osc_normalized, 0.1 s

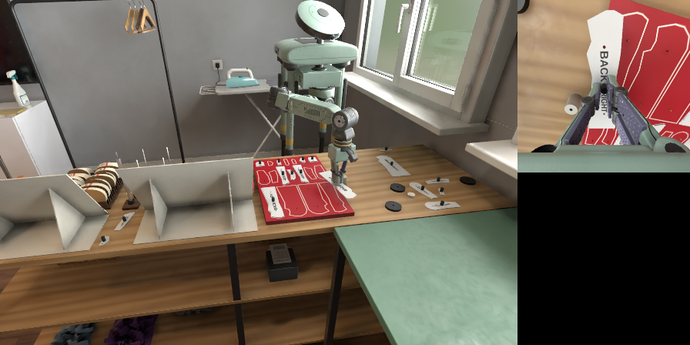R 763 -63 81, 0 0 -100, 26 -97 0, 9. Base. Camera 1706 -427 666, -87 5 -49, 8 100 -4

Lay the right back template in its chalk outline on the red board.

[0.029, -0.035, -0.043, 0.001, 0.000, -0.089, 1.00, 0.000, 0.000, 0.000]
